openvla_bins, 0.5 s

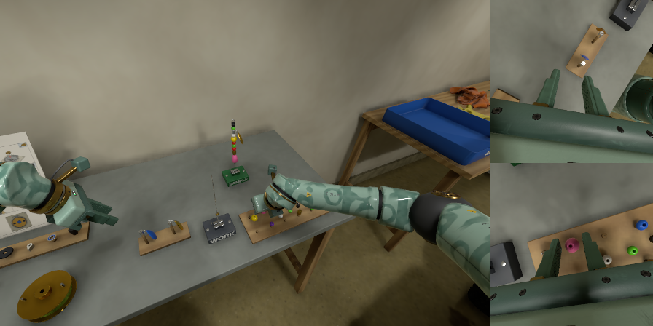R 63 146 714, -16 37 92, 95 -21 25, 33. L -345 132 544, 33 46 82, 69 48 -55, 35. Base. Camera 1464, 0 -75 -66

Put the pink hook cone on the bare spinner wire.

128 133 133 128 128 128 76 128 128 128 128 128 128 80 128 128 128
